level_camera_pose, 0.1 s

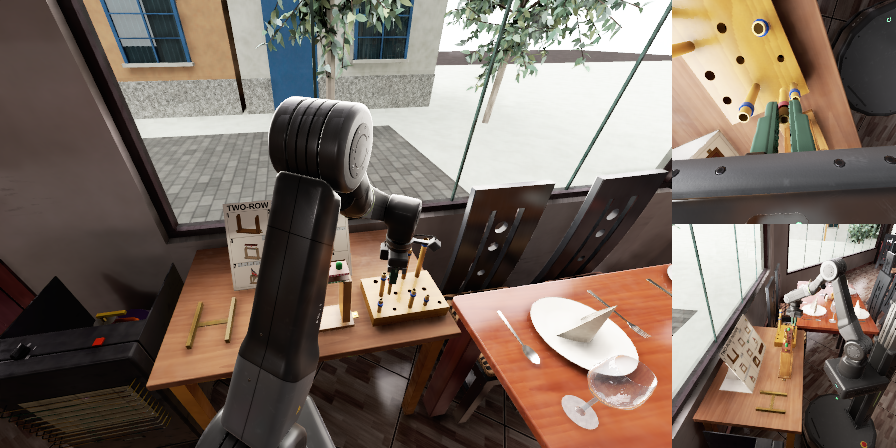R 164 575 531, 0 100 0, -18 0 -98, 10. Base. Camera 766, 0 59 81, 100 0 0
R541644383500600500482500402010 B500500500

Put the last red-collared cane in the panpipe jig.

R532634383500600500482500402006
